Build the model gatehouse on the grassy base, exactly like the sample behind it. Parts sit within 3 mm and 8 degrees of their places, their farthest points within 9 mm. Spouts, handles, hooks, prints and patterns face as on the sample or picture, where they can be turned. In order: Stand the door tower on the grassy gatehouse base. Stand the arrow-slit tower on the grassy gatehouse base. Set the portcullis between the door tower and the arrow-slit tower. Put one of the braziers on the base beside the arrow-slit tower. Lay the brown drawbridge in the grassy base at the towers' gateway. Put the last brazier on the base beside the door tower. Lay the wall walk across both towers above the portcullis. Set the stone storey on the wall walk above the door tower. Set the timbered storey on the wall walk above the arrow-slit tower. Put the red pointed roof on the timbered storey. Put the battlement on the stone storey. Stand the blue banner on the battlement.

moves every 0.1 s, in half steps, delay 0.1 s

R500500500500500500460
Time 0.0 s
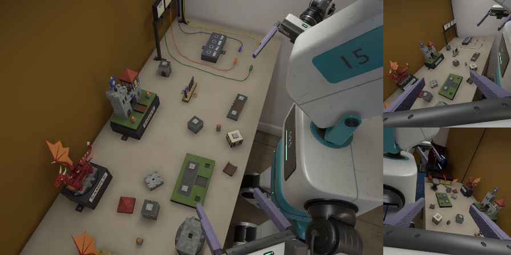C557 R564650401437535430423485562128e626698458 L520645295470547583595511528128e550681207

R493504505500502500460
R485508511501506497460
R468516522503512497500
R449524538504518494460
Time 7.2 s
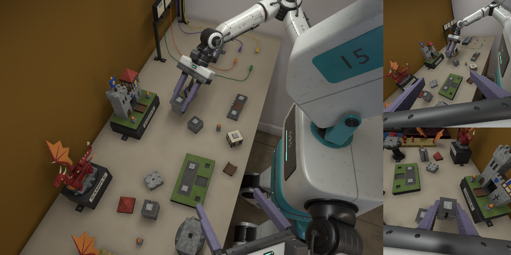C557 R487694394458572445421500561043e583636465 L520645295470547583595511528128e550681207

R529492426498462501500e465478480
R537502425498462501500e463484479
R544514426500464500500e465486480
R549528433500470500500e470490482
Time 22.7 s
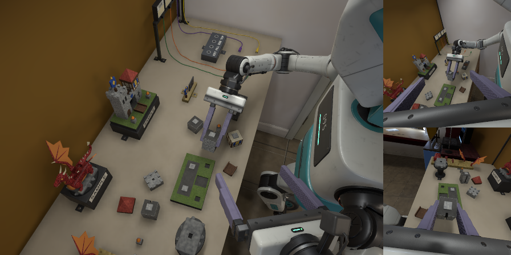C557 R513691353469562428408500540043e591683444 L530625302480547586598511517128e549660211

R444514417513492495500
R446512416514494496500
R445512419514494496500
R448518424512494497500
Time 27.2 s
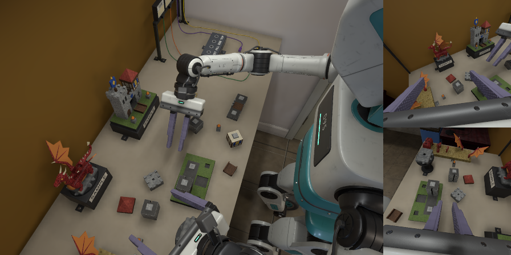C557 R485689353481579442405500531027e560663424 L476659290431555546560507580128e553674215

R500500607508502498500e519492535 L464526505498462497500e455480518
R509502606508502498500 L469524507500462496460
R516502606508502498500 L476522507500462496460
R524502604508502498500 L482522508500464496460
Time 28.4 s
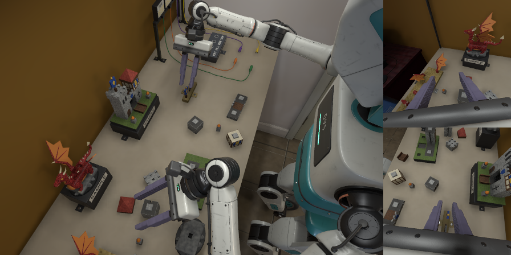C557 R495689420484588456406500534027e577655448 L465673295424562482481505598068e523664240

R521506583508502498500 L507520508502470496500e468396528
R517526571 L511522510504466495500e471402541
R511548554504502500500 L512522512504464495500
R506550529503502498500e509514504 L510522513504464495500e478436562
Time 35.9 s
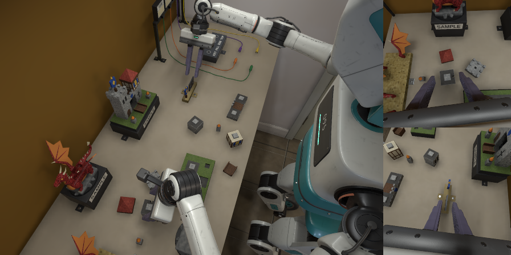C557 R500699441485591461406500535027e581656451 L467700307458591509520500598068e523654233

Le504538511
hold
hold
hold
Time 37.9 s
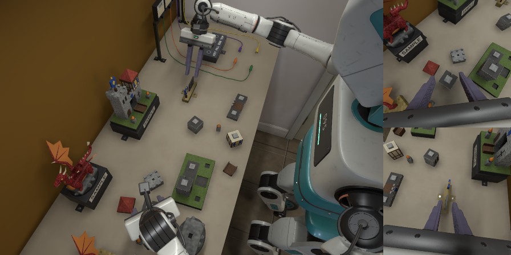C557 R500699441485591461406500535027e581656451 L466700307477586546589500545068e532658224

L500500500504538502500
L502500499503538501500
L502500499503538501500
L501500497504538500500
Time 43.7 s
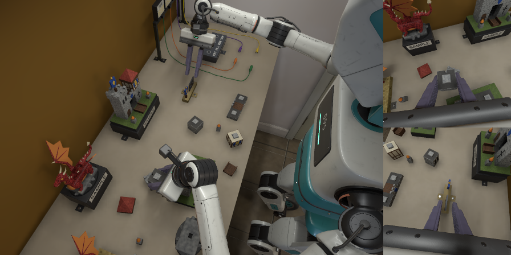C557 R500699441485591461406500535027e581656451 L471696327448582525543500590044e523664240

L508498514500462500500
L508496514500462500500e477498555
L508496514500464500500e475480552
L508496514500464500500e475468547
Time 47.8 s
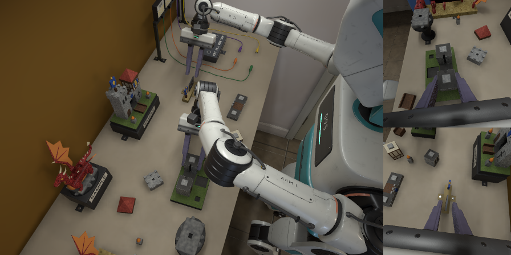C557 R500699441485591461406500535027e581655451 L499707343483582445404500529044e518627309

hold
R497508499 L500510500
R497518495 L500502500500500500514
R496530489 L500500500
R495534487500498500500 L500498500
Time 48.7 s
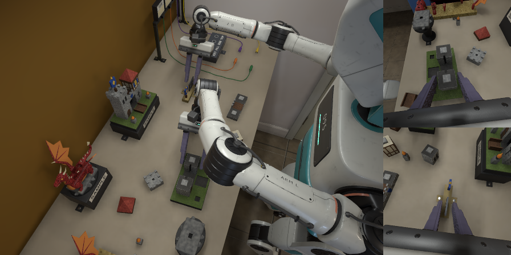C557 R499707438485591460406500535027e581659451 L500704343483582445404500529058e519624310

L492446467496520500500e505438469
L486470436496530500500
L479482422497534502500
L477486421495536503500
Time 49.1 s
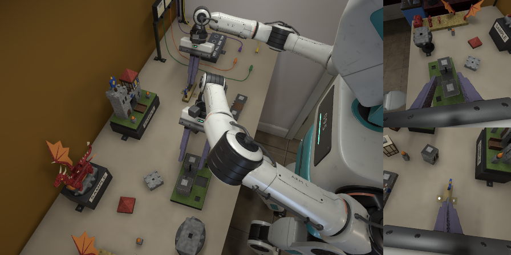C557 R499708438485590460406500535003e582660451 L498694337475581447410500543055e519612303

L476486424494536501500
L473486427495536503500
L468486433496536505500
L462486436495536503500
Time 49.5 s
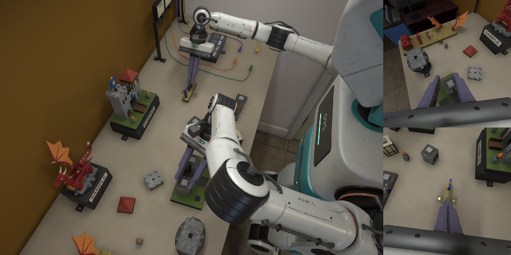C557 R499708438485590460406500535003e582660451 L493690320459578454425499566040e518604284

L455486440495534503500
L450486446496534505500
L442488453496536505500e511510405
L437486456496536505500e511534396
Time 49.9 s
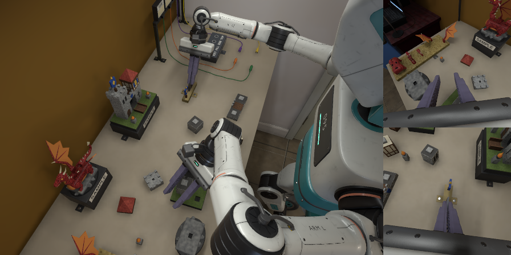C557 R499708438485590460406500535003e582660451 L483687307445576465446499584040e520601264

L432486459496536505500e512552391
L430486460497536506500e521554395
L432488463499534505500e529544408
L440488468499530505500e531540423
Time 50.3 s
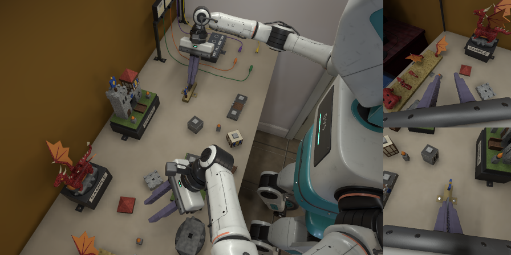C557 R499708438485590460406500535003e582660451 L468684297434573480471500596040e523611241

L456490477499522505500e524534446
L473494486499514503500e516526468
L487498494
hold
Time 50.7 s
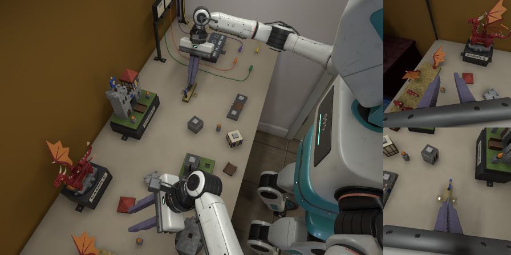C557 R499708438485590460406500535003e582660451 L459682292430571491488500599040e529618228

hold
hold
R500490500
R500480500
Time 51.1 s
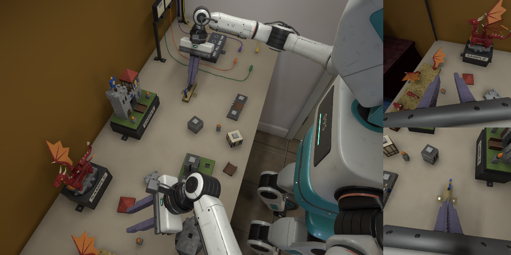C557 R499708438485590460406500535003e582660451 L458682292430571491488500599040e529618228

R500468500
R500458500
R500436500
R501418497
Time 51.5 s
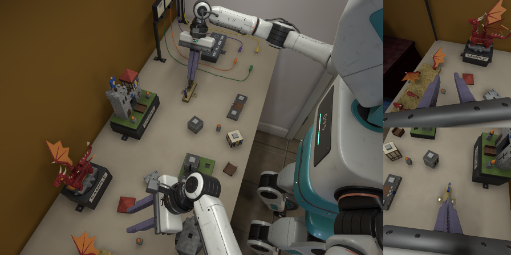C557 R499699438485590460406500535003e581657451 L458682292430571491488500599040e529618228

R500406488
R499406475
R499430447e486468496
R499458419499498498500e491488493
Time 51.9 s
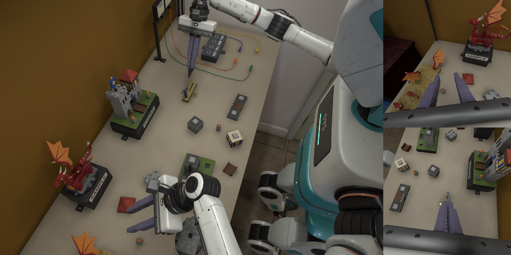C557 R499680434485590460406500535003e578648451 L458682292430571491488500599040e529618228

R498486402e489506490
R496504395500498500500
R499512396500498500500 L500500500500502500500
R499510396
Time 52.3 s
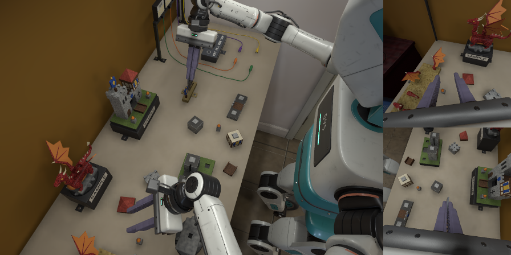C557 R498677413486591461406500534003e576648449 L458682292430571491488500599040e529618228

R499510396497498499500
R496512395
R497512397500498500500
R497510397
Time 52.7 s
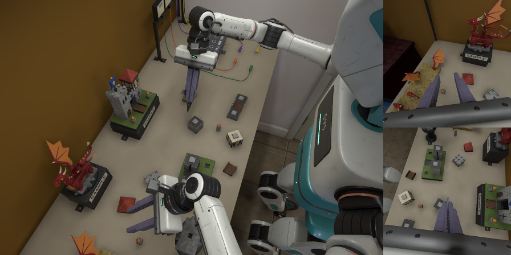C557 R498680390487591460406500533003e570651443 L458682292430571492489500599040e529618228

R497510397498498501500
R497510397498498501500
R497510397500498500500
R497510397
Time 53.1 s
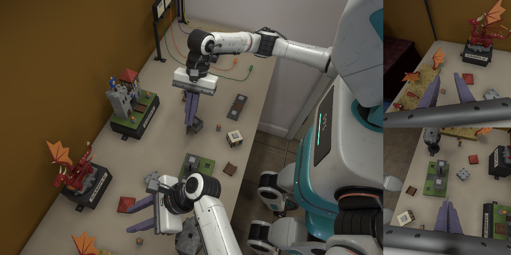C557 R498682367487591460405500531003e563653434 L458682292430571492489500599040e529618228

R499510396498498501500
R497510397
R497510404e472504437
R498510418501498502500e477504442
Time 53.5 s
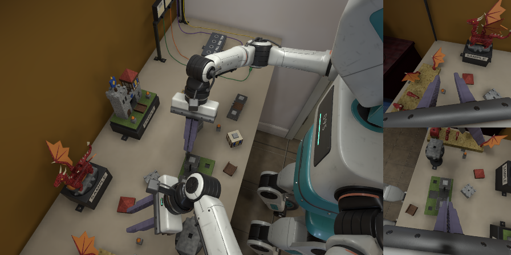C557 R497684344488591460405500530003e556653422 L458682292430571492489500599040e529618228

R499514447
R499518475
R499512491
hold
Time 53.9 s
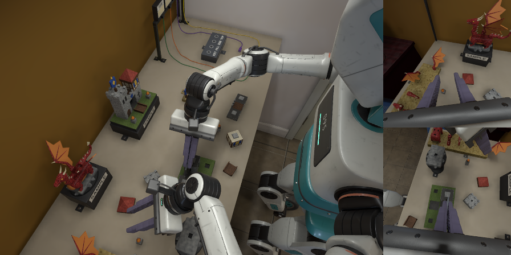C557 R497688334487591460404500529003e552654413 L458682292430571492489500599040e529618228

R500502500
hold
R501500502
hold
R500500500
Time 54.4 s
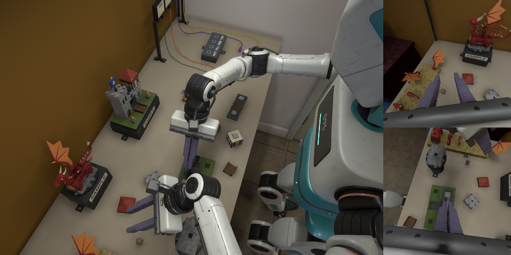C557 R497688334487591460404499529003e552654413 L458682292430571492489500599040e529618228

R499504498
R500508496501500497500
R502510496
R502510499
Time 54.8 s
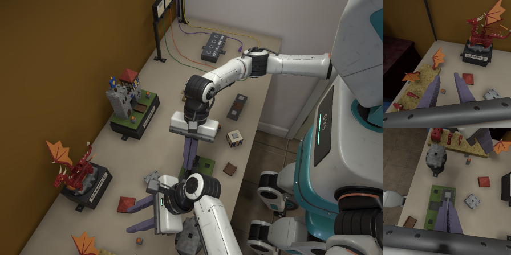C557 R497689334488591460404501529003e552654412 L458682292430571492489500599040e529618228

R500512500
R500512500
hold
hold
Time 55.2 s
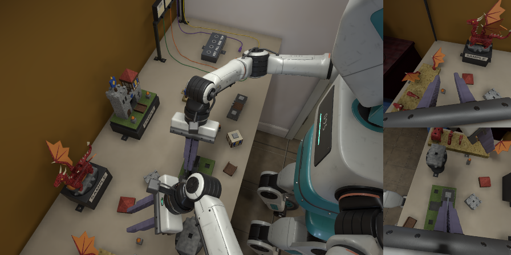C557 R497690334488591460404500529003e553655413 L458682292430571492489500599040e529618228

R500506500
R500500500
R500494500
R500490500
R500490500
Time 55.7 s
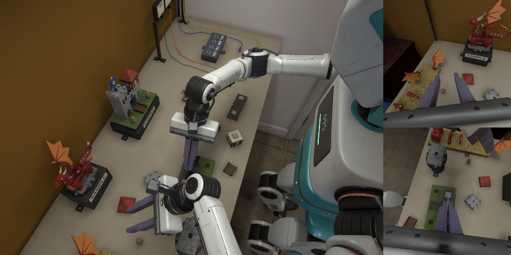C557 R497689334488591460404501529003e552655412 L458682292430571492489500599040e529618228

hold
hold
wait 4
R500502500
hold
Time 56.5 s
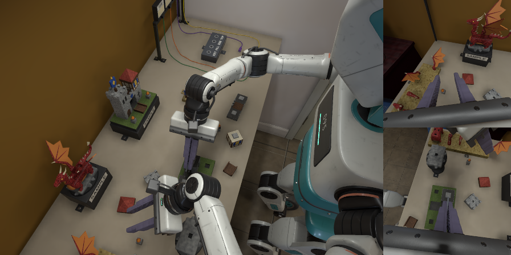C557 R497688334488591460404501529003e552654412 L458682292430571492489500599040e529618228

hold
hold
R500504500498500501500
R498508501
R499510503498500501500
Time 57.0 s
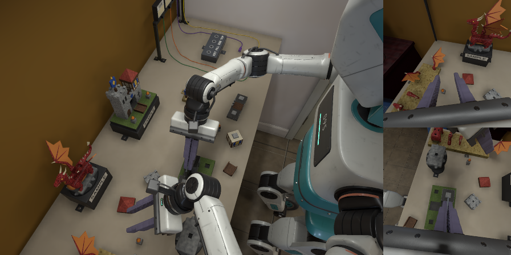C557 R497689334488591460404500529003e552654412 L458682292430571492489500599040e529618228

R498510501
R500510500
R502510499
hold
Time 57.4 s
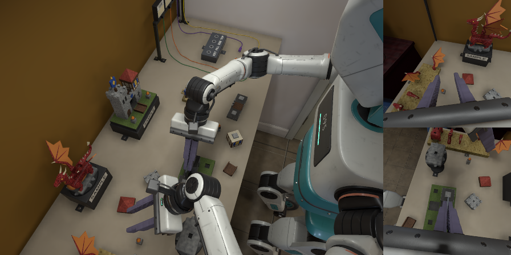C557 R497691334488591459404500529003e553656413 L458682292430571492489500599040e529618228

R500502500
hold
hold
R500510500
R500520500
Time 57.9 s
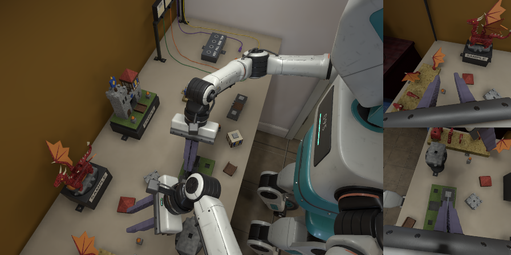C557 R497692334488591459404500529003e553656413 L458682292430571492489500599040e529618228

R500528500
R500532500
R500534500
R500534500
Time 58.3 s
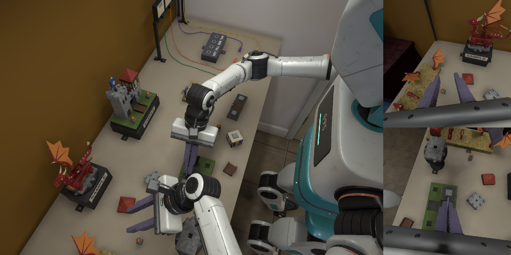C557 R497698334488591459404500529003e554659414 L458682292430571492489500599040e529618228

R498528501
R500522500
R500516500
R500510500
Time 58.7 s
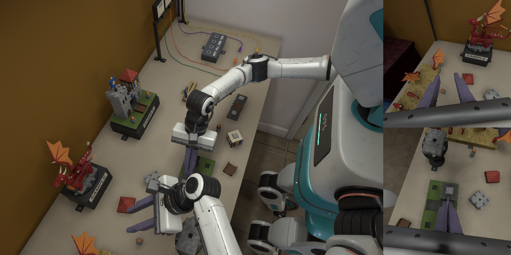C557 R497704334488591459404500529003e555662414 L458682292430571492489500599040e529618228

hold
R498510501
hold
hold
R500506500
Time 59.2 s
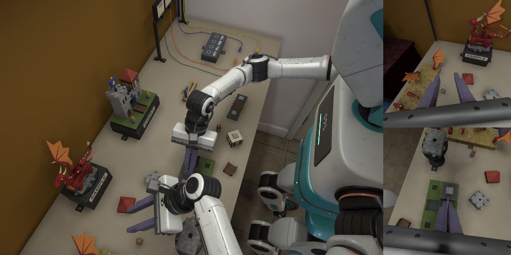C557 R497704334488591459404500529003e555662414 L458682292430571492489500599040e529618228

R500502500500500500510
hold
hold
hold
hold
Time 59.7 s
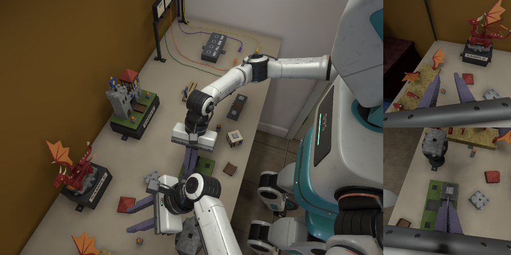C557 R497704334488591459404500529008e555662414 L458682292430571492489500599040e529618228

hold
R500496500 L500502500500498500500
R500486500 L500506500500492500500
R499474503 L501510497501486497500
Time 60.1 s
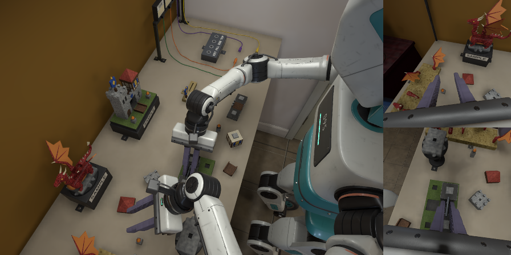C557 R497704334488591459404500529013e555662414 L458682292430571491487500599040e529618228

R499454514498500501500 L500514493501476497500
R500440532497500502516 L499518491501468497500
R499454561494502501500 L500522493501466495500
R497478585491502501500e531510561 L500522493501464495500
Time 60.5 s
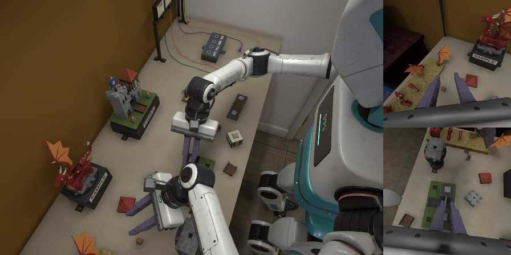C557 R497693339486590458404499530014e555658417 L458686290435572478468500595040e524618234

R497494597489502502500e542520568 L502522492501464495500
R498500599489502504500e546520566 L503522494502464496500
R498504599489502504500 L502522492502464496500
R499504600490500503500 L502522492502466496500
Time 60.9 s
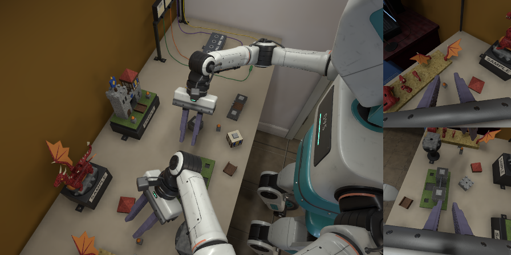C557 R496692360483585451405500532029e563661431 L459691289445575463444500583040e519618244

R497502602490500503500 L501522495504466495500
R498502599489502502500 L503522494504464495500e485510537
R498504599489502502500 L503522494503464498500e486510536
R497504602490502503500 L504522495503466498500e487514533
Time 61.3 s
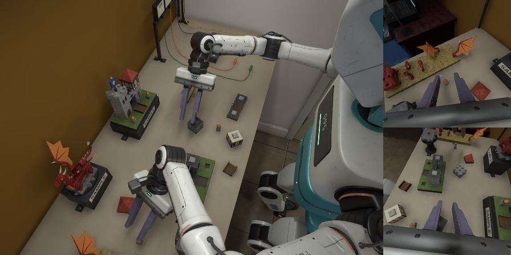C557 R496692382481581444405500532029e574664443 L459696287460578452423500564040e515621252

R497502602490502503500 L504522495505466497500e488516530
R496502600490502503500 L502520496505464497500
R496504600489502504500 L502522496503464498500
R498504599490502503500 L502522496503466498500
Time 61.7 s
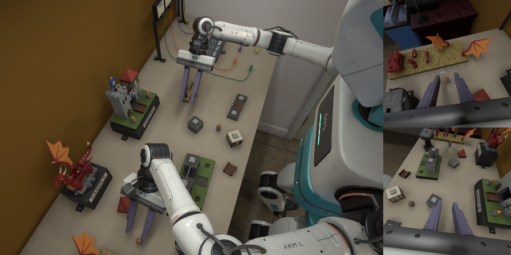C557 R495693404478575438406500534029e581664449 L460700286476580446409500541040e512624259

R498502592491502505500 L503516498504474500500
R498500580493502504500 L502510499503482501500
R499500557495502503500 L502506499
R499500533 L500502500500498500500
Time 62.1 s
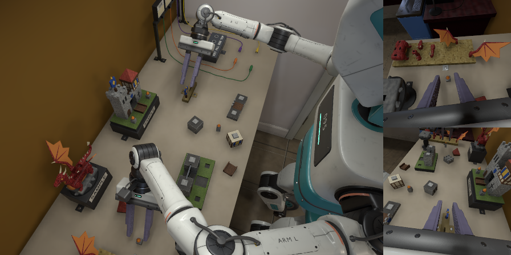C557 R495693423475570433406500535029e583662451 L460704286486582444403500524040e511628264

R500500516
R500500504
hold
hold
L498510497
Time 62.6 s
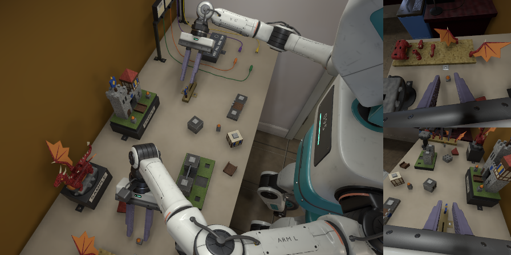C557 R495693426474569433406499535029e583661451 L460704286486582444403500524040e511628264

L498522492
L497538488
L495546487
L496540489
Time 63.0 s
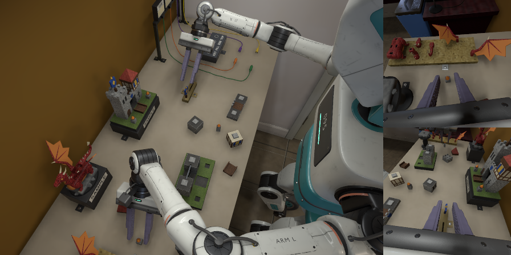C557 R495693426474570433406499535029e583661451 L460710284486582444403500524040e511630264

L498526492
L500512496
L499504498
hold
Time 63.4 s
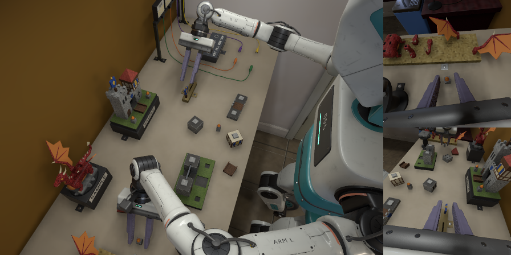C557 R495693426474570433406499535029e583661451 L459715282486582444403500524040e510633263

L500500500502500499460
hold
hold
hold
hold
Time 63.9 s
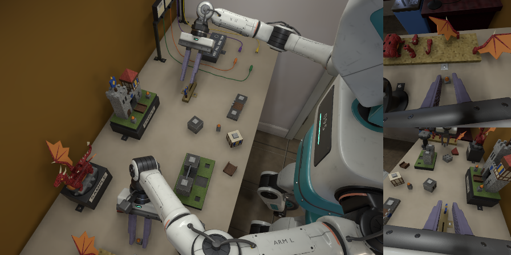C557 R495693426474570433406499535029e583661451 L459715282486582445403500524019e510633263

hold
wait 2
L500488500
L502472503500504500500
L514458515500512500500
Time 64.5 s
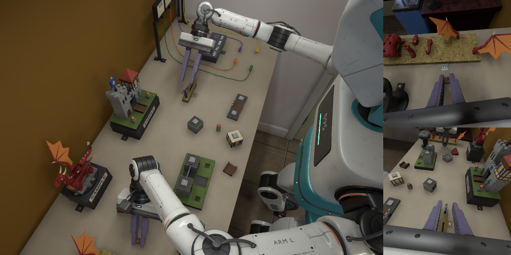C557 R495693426474570433406499535029e583661451 L459714282486582444403500524015e510633263

R500500500 L525452527500522500500
L532458539500530500500
L539470547500534500500
L542476547499536498500e507470496
